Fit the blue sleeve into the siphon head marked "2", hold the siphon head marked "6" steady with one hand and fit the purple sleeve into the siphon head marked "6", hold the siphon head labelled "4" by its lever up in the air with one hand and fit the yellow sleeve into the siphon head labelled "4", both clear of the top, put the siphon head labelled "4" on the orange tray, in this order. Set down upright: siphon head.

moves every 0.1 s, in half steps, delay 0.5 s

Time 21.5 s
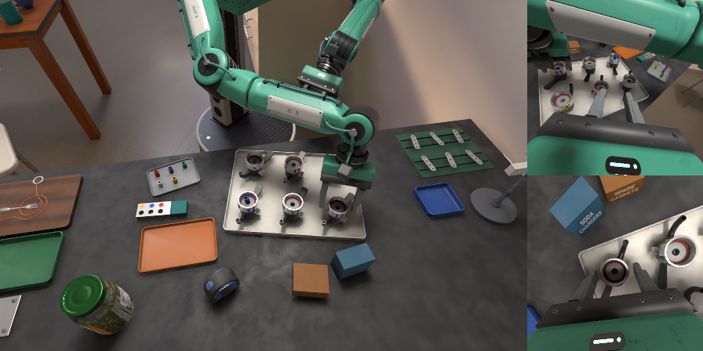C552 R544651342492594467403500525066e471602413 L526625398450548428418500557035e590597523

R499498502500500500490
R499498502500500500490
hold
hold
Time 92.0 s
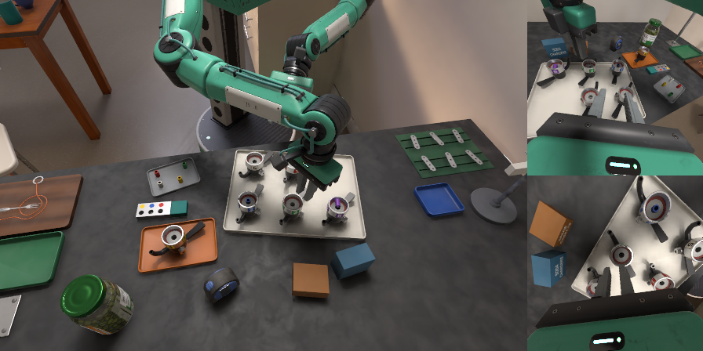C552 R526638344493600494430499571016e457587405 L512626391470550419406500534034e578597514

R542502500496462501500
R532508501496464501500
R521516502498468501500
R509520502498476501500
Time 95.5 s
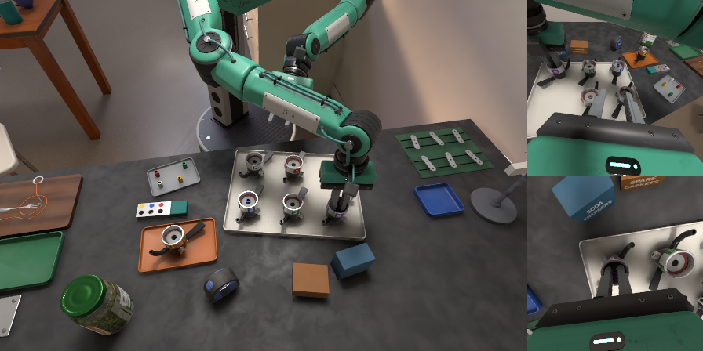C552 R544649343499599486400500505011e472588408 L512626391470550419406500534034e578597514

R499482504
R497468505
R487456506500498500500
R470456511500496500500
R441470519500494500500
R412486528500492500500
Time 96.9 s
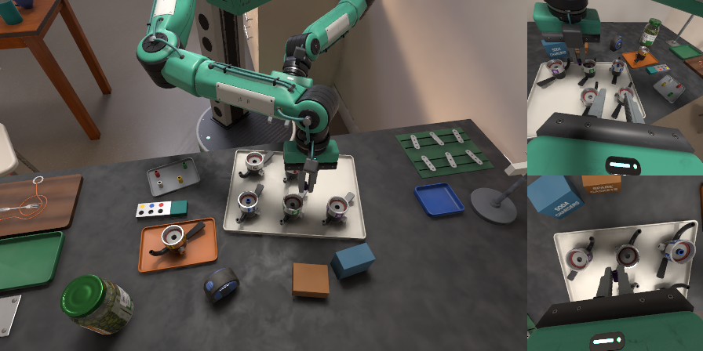C552 R519640350501599485400500497011e435586405 L512626391470550419406500534034e578597514

R393498533500492500500
R393500533502492499500
R393500533502492499500
R395502533502492499500
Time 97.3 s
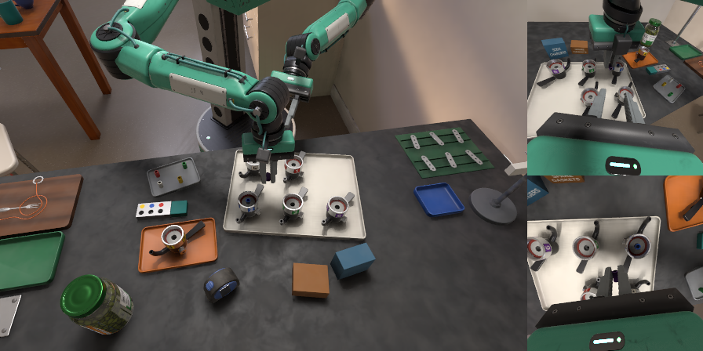C552 R494640358501599486400500490011e411581410 L512626391470550419406500534034e578597514

R397506532500492500500
R395512533500492500500
R397516532500492500500e444442552
R399522531502492501500e452454549
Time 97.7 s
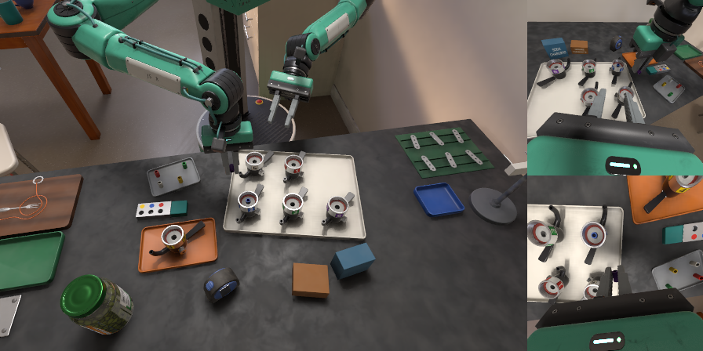C552 R471640365502599486401500484011e391571419 L512626391470550419406500534034e578597514

R414532527502492499500e471462536
R431540522500494500500e485472521
R460546514e495494506
R487542506500498500500
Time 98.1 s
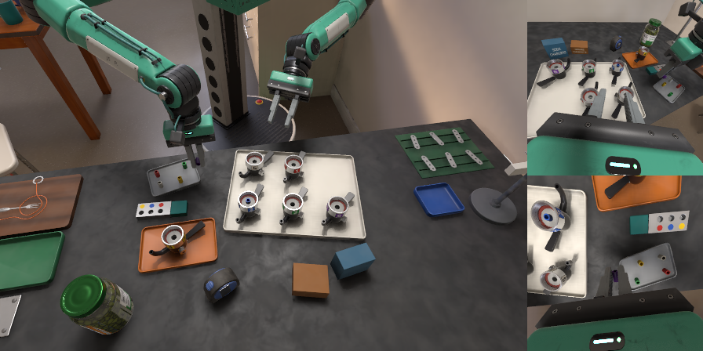C552 R451642371503599486402500479011e376557431 L512626391470550419406500534034e578597514

R499534502
R499522502
R499508504
hold
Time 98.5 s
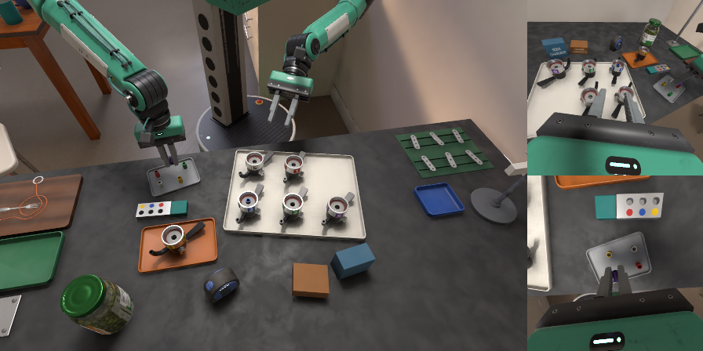C552 R435650376503599486403500474011e371551437 L512626391470550419406500534034e578597514

hold
hold
hold
hold
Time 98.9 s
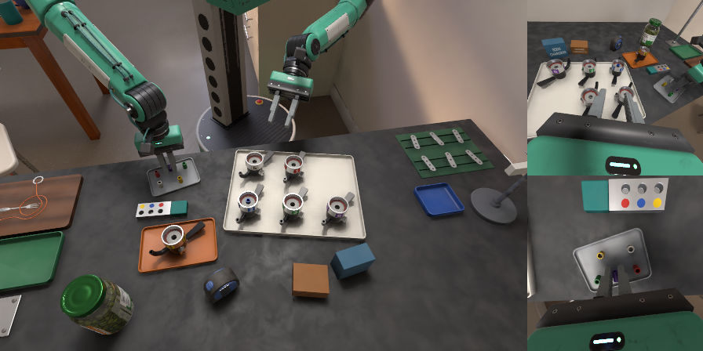C552 R434657376504599487404500473011e373552435 L512626391470550419406500534034e578597514

hold
R501502502
R501508502
R501512502
R501510502
R499506502
R499500502500500500510
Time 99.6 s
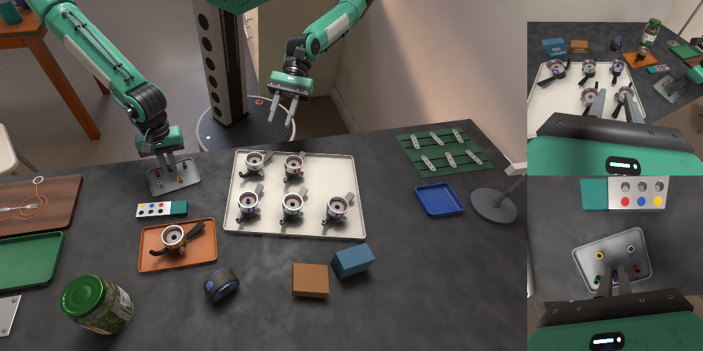C552 R434657376504599487404500474011e373552435 L512626391470550419406500534034e578597514

hold
hold
hold
hold
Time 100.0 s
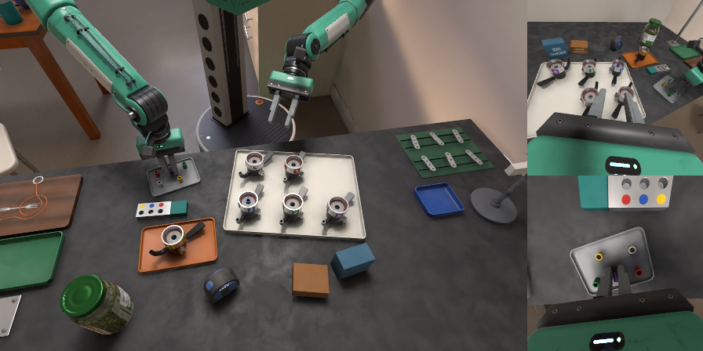C552 R434660376504599487404500473011e373553434 L512626391470550419406500534034e578597514

R499494502505500503500
R499490502512500505500
R499490504521500507500
R499494504528500509500
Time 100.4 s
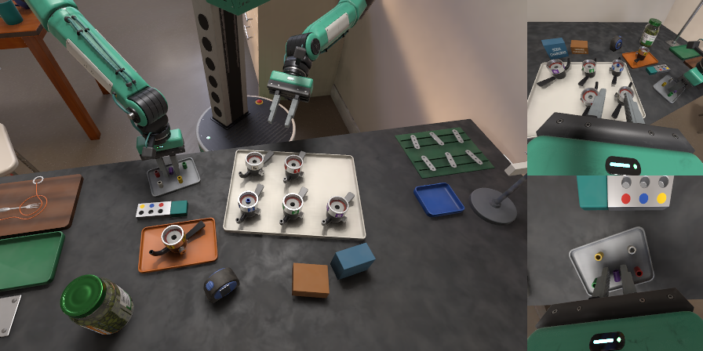C552 R434660376504599487404500473021e373553434 L512626391470550419406500534034e578597514

R499498504534500511500
R499498504536500510500
R498496507534500511500
R498494507534500511500
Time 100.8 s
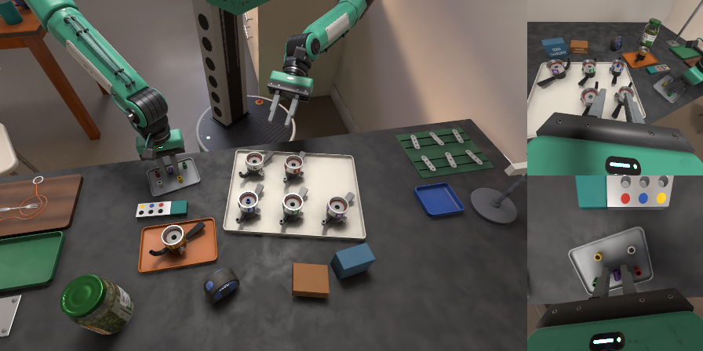C552 R434659376501600496404500474021e375555432 L512626391470550419406500534034e578597514

R497494505535500513500
R499494504535500513500
R499494504532500511500
R499494504529498508500
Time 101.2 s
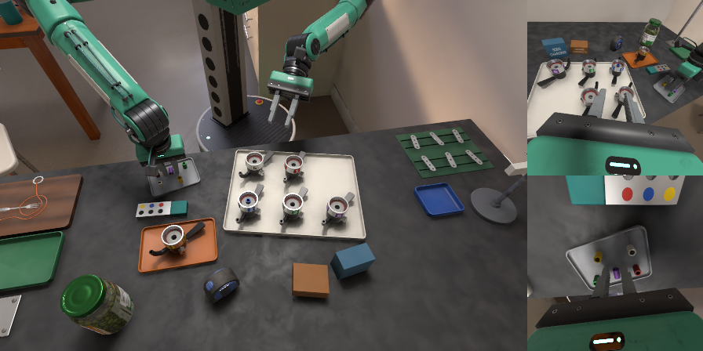C552 R434659377495598518404500474021e380563426 L512626391470550419406500534034e578597514

R499494504523498508500
R499494504516500506500
R499496504509500504500
R499496502505500503500
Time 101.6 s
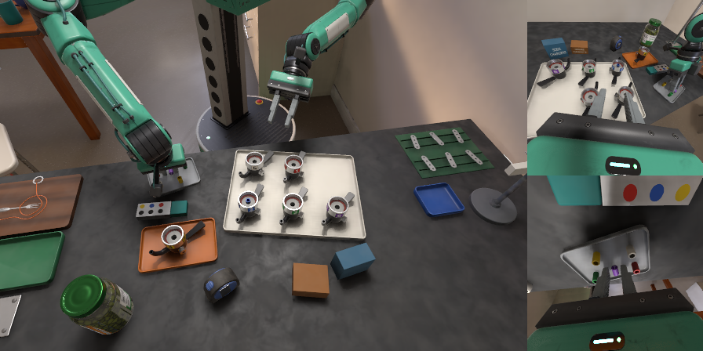C552 R433658378487588546403500474021e389571420 L512626391471550419406500534034e578597514

hold
R499498502502500501500
hold
hold
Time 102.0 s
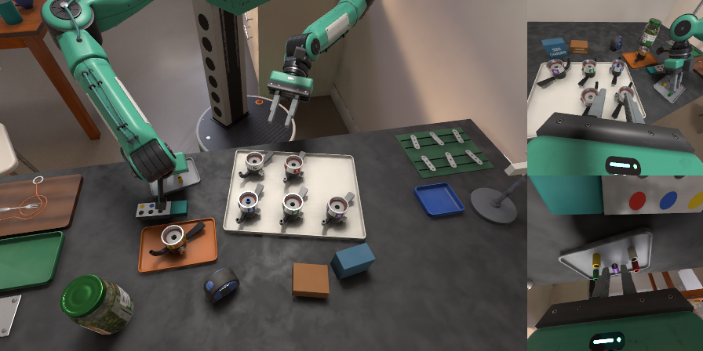C552 R433657378484581557404500473021e394576418 L512626391470550419406500534034e578597514

hold
hold
hold
R501496502
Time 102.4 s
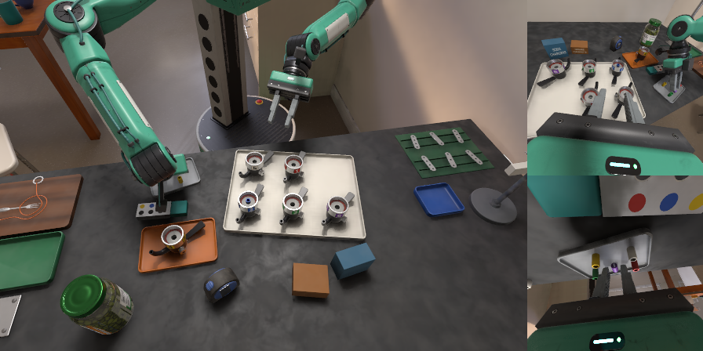C552 R433657378484579559404500473021e395577417 L512626391470550419406500534034e578597514

hold
hold
hold
R499502504
R500506506
R500506506502500499500
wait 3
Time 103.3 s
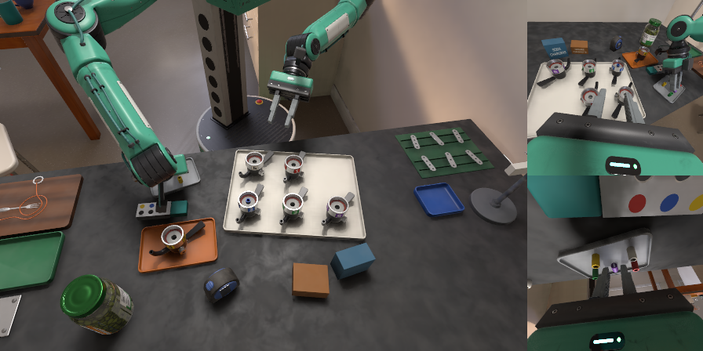C552 R433657378484579559404500473021e395577417 L512626391470550419406500534034e578597514

R499496502498500501479
hold
hold
R501498502
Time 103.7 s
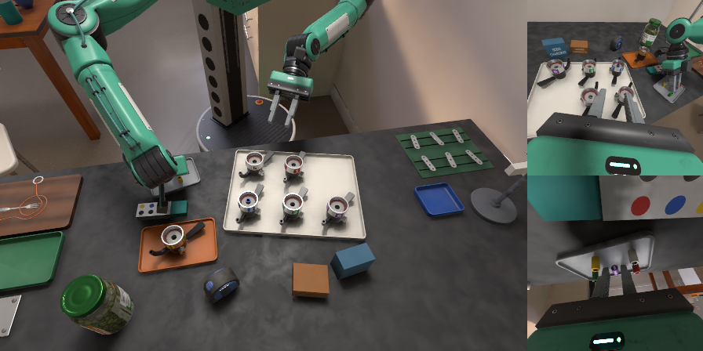C552 R433658379484579560404500473021e395577417 L512626391470550419406500534034e578597514

hold
hold
R501492504
R501484504495500497500
R499482504486502496500
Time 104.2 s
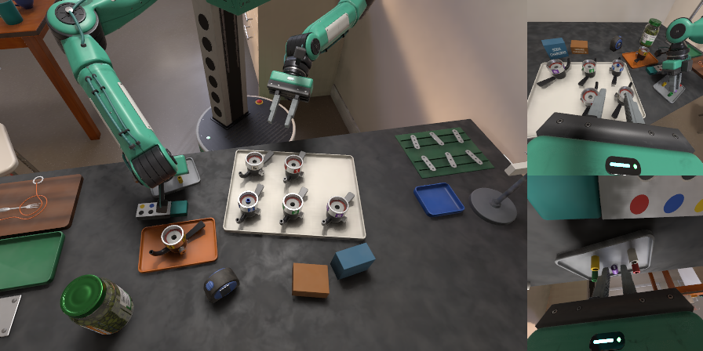C552 R433658379484579559404500473011e395577417 L512626391470550419406500534034e578597514

R499486502475502493500
R499488502468502490500
R501488504466502489500
R501488504464502490500
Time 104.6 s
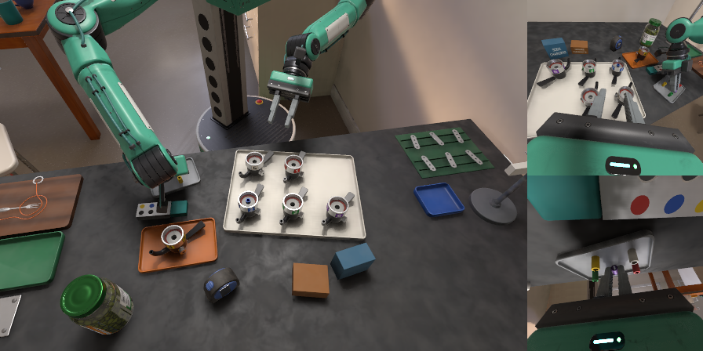C552 R433657379484579559404500473011e394576418 L512626391470550419406500534034e578597514

R501488504463502488500
R499490504465502487500
R499492502466502489500
R501492502464504490500
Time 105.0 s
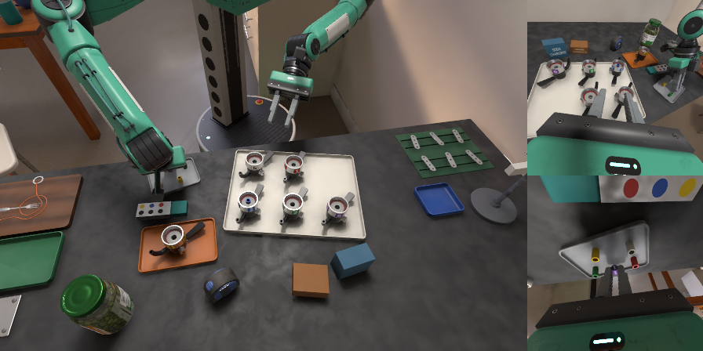C552 R433655379489591540403499475011e385568423 L512626391470550419406500534034e578597514

R501494502464504490500
R501496504464502490500
R501498504464502490500e479478527
R501498502464502490500
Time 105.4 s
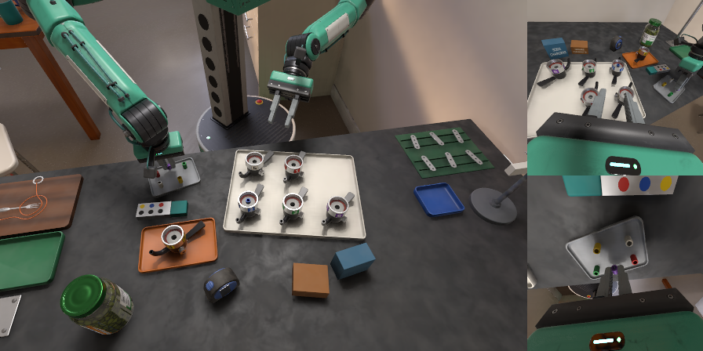C552 R433653379496599514403500476011e377557430 L512626391470550419406500534034e578597514

R501496502464502490500
R501498504464502492500
R501500504464502492500
R501502504464502492500
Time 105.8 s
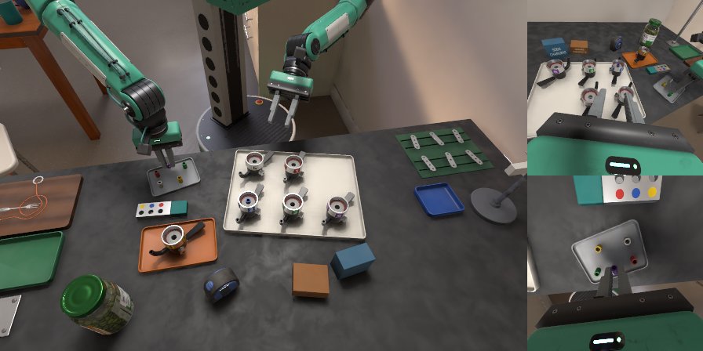C552 R433653379502599487402500478011e371550437 L512626391470550419406500534034e578597514

R501502504464502492500
R501502502464502490500
R501502502462502490500
R501502502464502492500
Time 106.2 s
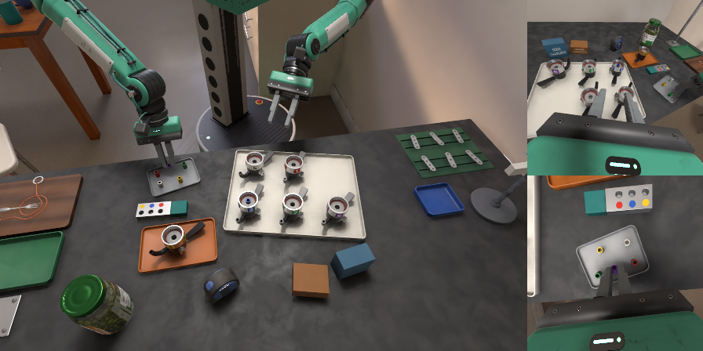C552 R433653379508592461402499480011e368546441 L512626391470550419406500534034e578597514

R503502503469502492500
R502500501476500495500
R501498502482500497500
R501498502489500499500e499514498
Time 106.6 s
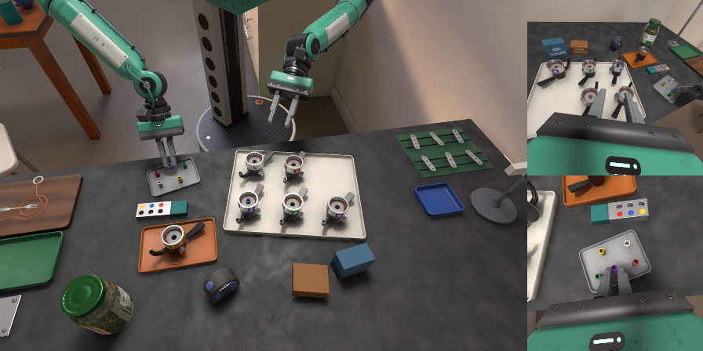C552 R433655379512578438402500481011e366549444 L512626391470550419406500534034e578597514

R501498502493500498500
R501498502496500499500
hold
hold
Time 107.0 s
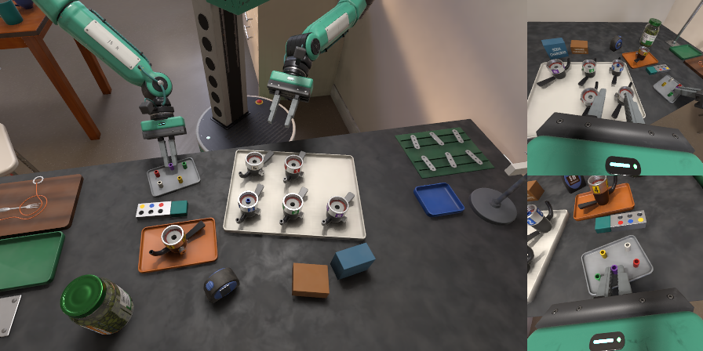C552 R433655379514564425402500482011e366553443 L512626391470550419406500534034e578597514

hold
hold
hold
hold
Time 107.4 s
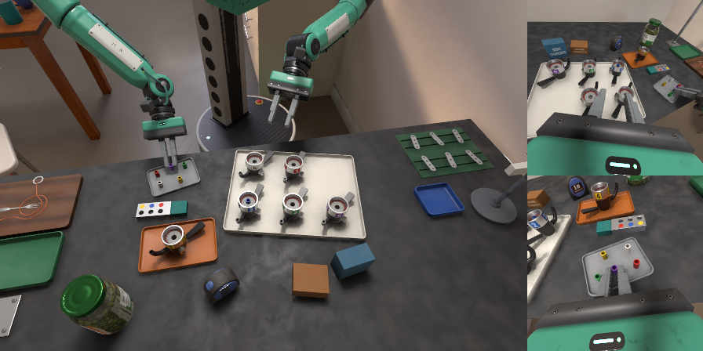C552 R433655379514562423402500482011e366554443 L512626391470550419406500534034e578597514

hold
R499502502
R499506502
R499508502
R501508502
hold
R499500502500500500510
R499498502500500500509
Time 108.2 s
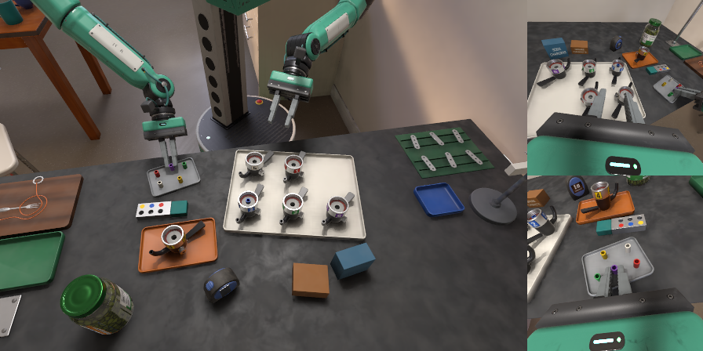C552 R433656379514562423402500482011e366554443 L512626391470550419406500534034e578597514

hold
hold
hold
hold
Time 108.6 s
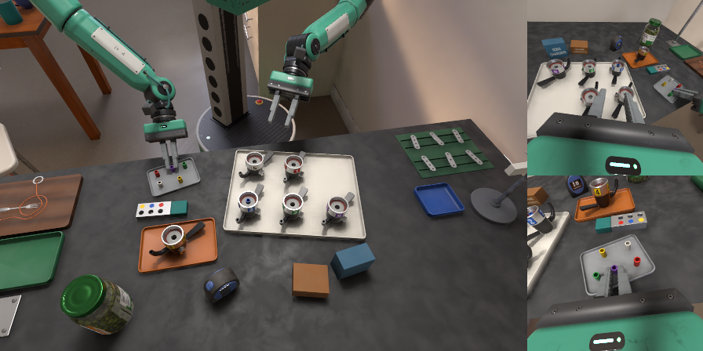C552 R433658379514562423402500482021e367555442 L512626391470550419406500534034e578597514

R501478502
R501460502
R499450502
R501450502500502500503
R506452498506510500500
R517460495513518502503
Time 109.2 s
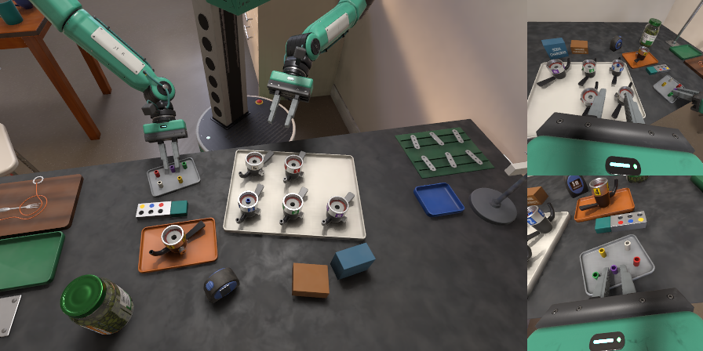C552 R433655379514562423402500482020e366554442 L512626391470550419406500534034e578597514

R540474486520522503500
R561486480521526502504
R572492477523528502500 L501498502
R574494476523528502503
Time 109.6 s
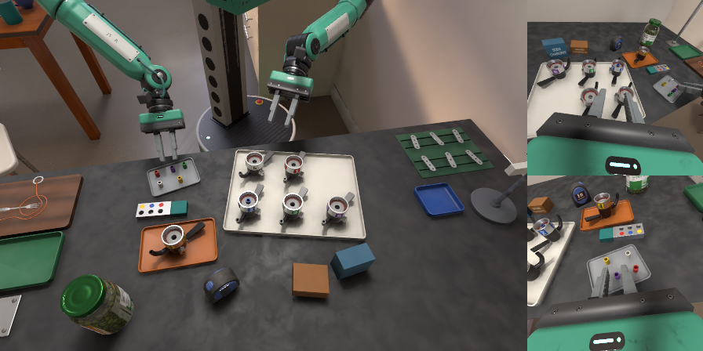C552 R434646379512563424401500485023e364550447 L512626391471550419406500534034e578597514

R575494478525528499500
R575494480524528497503
R575492480524530495500
R577492478522528496504
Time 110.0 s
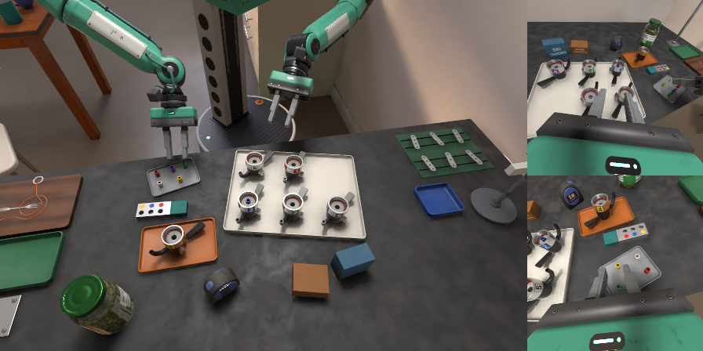C552 R445643374498575434400500503030e371555437 L512626391470550419406500534034e578597514

R577492478521528494500
R577492480522528491503e582530453
R579492479522528491500e585520457
R579490479520528490504
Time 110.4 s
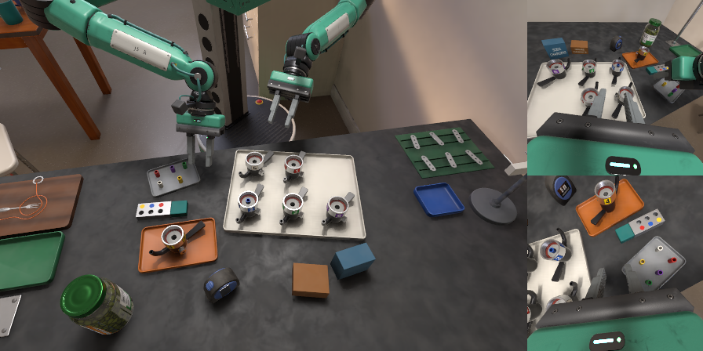C552 R461642369487586450403500525036e385566423 L512626391471550419406500534034e578597514

R581490479519528488500
R579492479519528488503
R581492479519528486500
R581490479518528484504
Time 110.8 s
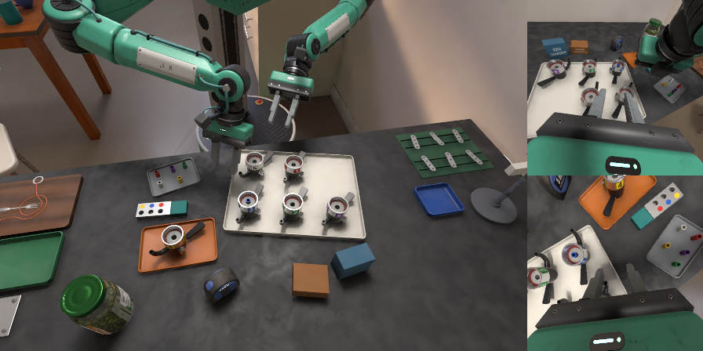C552 R478641364484594469410500544043e402573413 L512626391471550419406500534034e578597514

R583490478516528485500
R583490478516528483503
R584490480515528481500
R585488477513528482504
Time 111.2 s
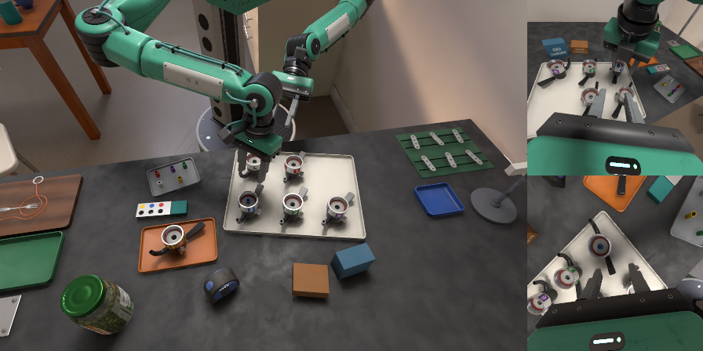C552 R496640358489598486422500562050e419577406 L512626391471550419406500534034e578597514

R585488476513528482500e587502498
R586488475513528480503
R585488476510528478500
R583490478508528479500
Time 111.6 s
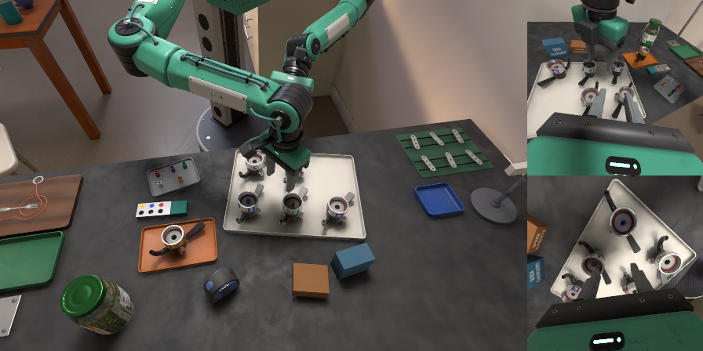C552 R516638352502600502439500579061e436580404 L512626391471550419406500534034e578597514

R571498479508528479500
R556508484507524479500
R531520491504518484500
R514524498501512489503
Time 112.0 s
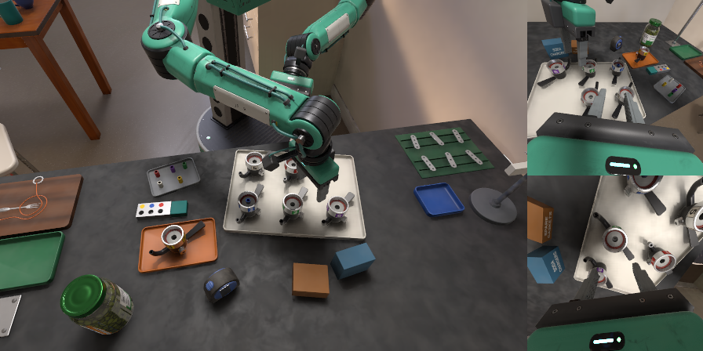C552 R532637347516598509454499589064e453581404 L512626391471550419406500534034e578597514

R502524501
R501516502
R501508504
hold
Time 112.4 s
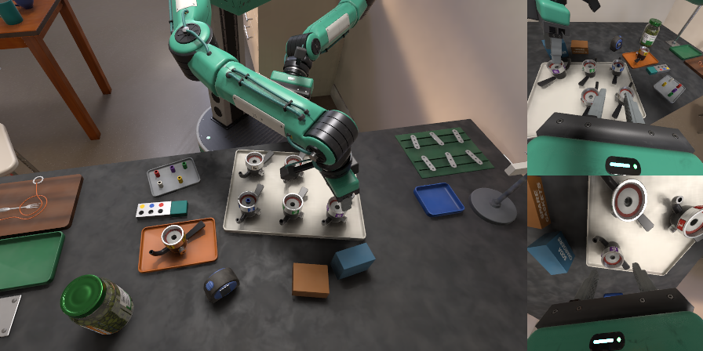C552 R544640342531594510471499596065e464583405 L512626391470550419406500534034e578597514

hold
hold
hold
R499510504500498500500
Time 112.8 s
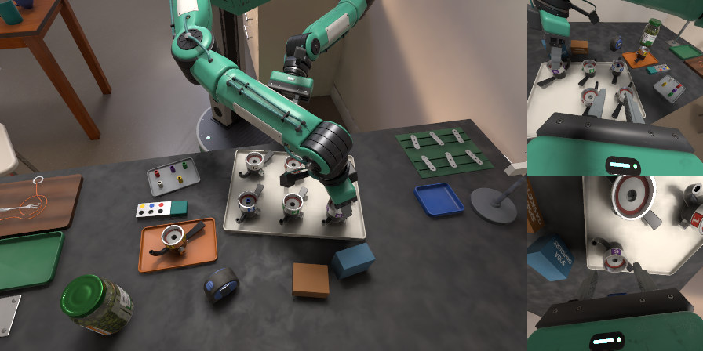C552 R545643342533594509472500596067e464586406 L512626391470550419406500534034e578597514

R499520504500496500500
R499524504
R499520504
R499516504
R499512504
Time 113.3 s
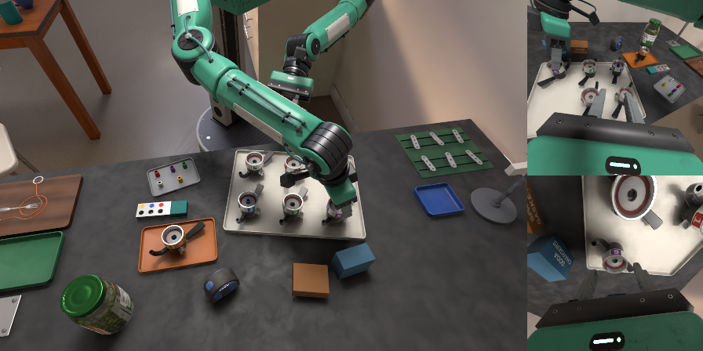C552 R545644342533594509472500596067e464586406 L512626391470550419406500534034e578597514

hold
hold
R499496502500500500460
R499496502500500500460
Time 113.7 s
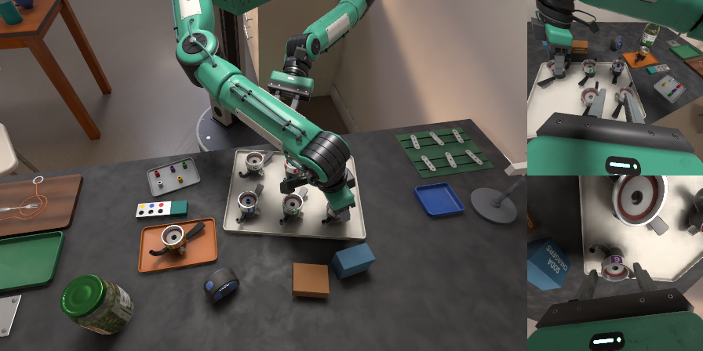C552 R545650343533594510471500596067e465588407 L512626391470550419406500534034e578597514

R499496504500500500460
R499498504500500500490
R499498504500500500490
R499498504500500500490
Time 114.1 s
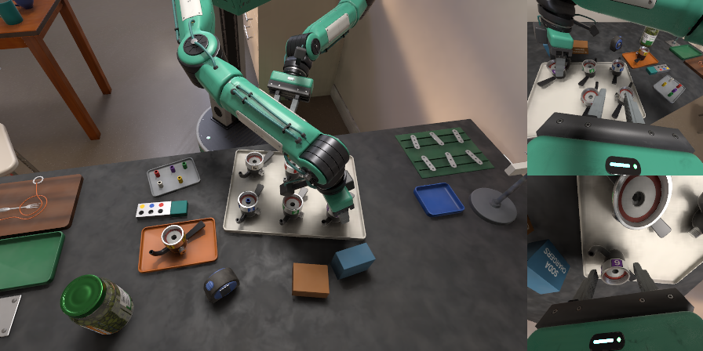C552 R545651342533594510471500596064e466589407 L512626391470550419406500534034e578597514

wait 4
R499480504
R497460505500498500500
R492438509500494500500e490474493
R479426514500488500500e472468489
R454420528500482500500
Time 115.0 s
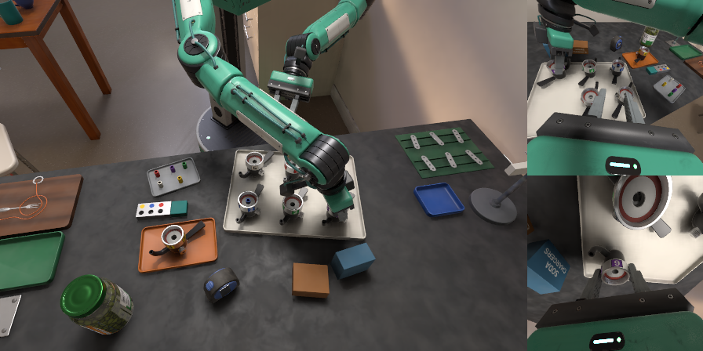C552 R545651343533594510471500596050e466589407 L512626391470550419406500534034e578597514

R431428541500478500500
R411448553500476500500
R405470559502476499500
R401486560502476499500e393494506
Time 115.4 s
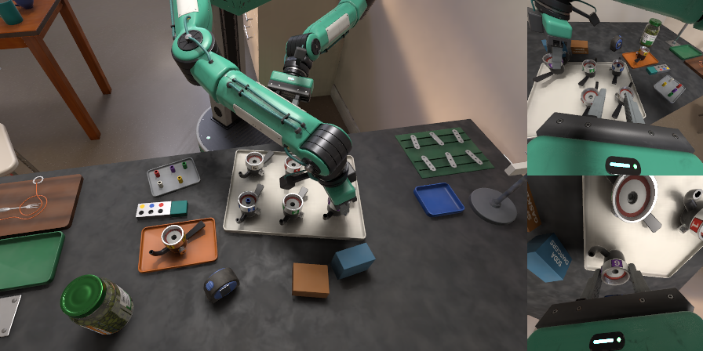C552 R542638344532594512465500594050e461584405 L512626391470550419406500534034e578597514

R402494557502476499500e398492513
R411498553502480501500e413488515
R424500547502482501500
R445498535500486500500
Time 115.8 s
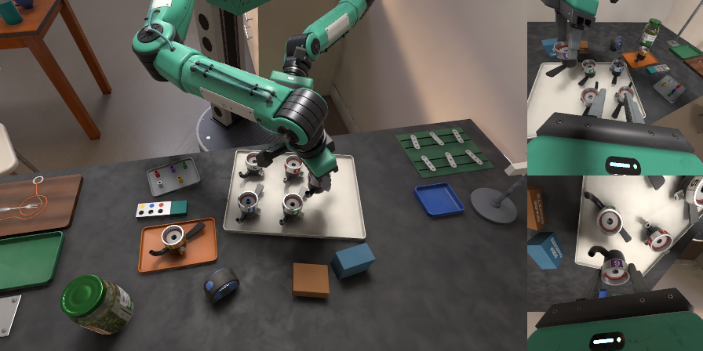C552 R524629356529594517449501586050e438582404 L512626391470550419406500534034e578597514

R465498523500492500500
R484498511
R495498506
hold
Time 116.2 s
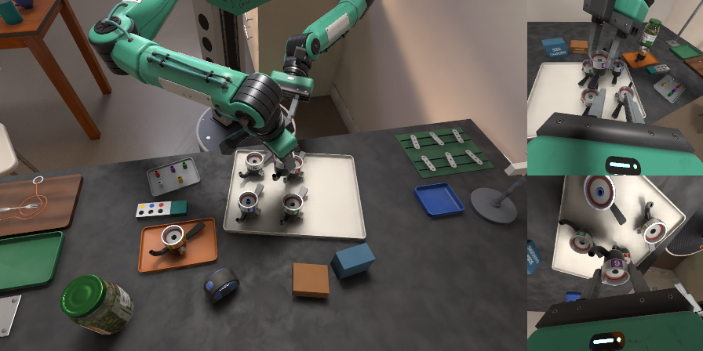C552 R506629366526594521438500578050e417579407 L512626391470550419406500534034e578597514

hold
hold
L505508494496502501500
L510520485
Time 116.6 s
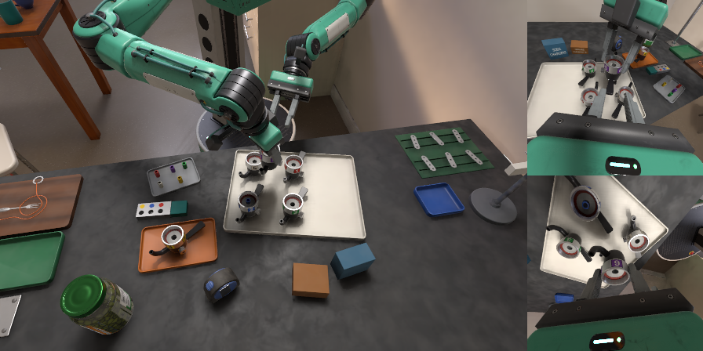C552 R503629368526594522436500577050e413578409 L512626391470550419406500534034e578597514

L507526479496500499500
L497522476498500499500
R499496502 L492518479
L494512485
L495508489
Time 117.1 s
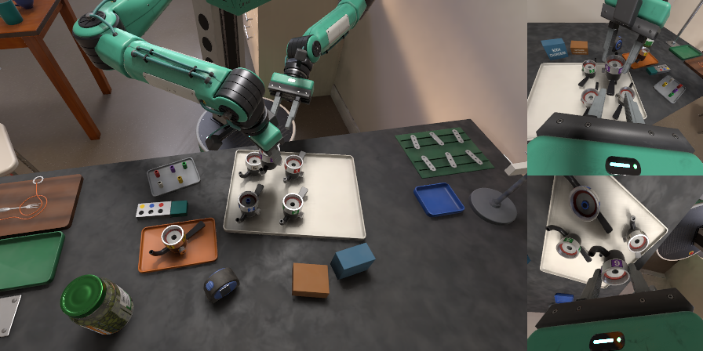C552 R503629368526594522436500577050e413578409 L513629388470549418406500535034e577598514

L495506491
hold
hold
hold
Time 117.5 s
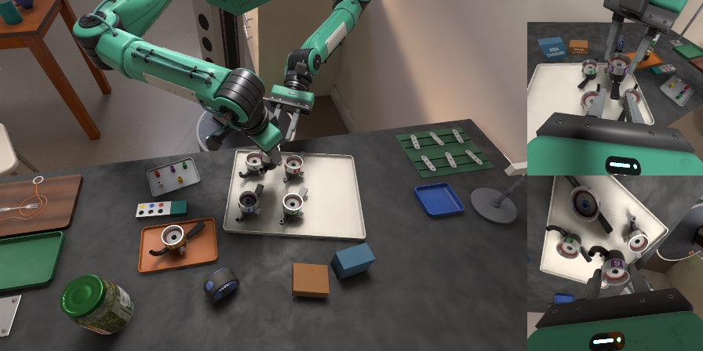C552 R503629368526594522436500577050e413578409 L512633384470548418406500535034e572599512

L501498504500500500466
hold
hold
hold
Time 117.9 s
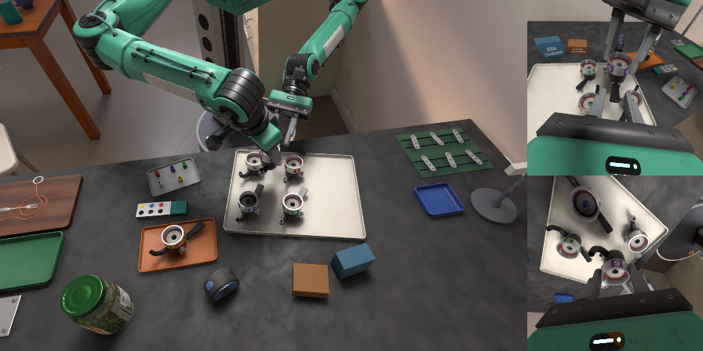C552 R503629368526594522436500577050e413578409 L511634382470548418406501535034e570599511

hold
hold
R499498502500500500517
hold
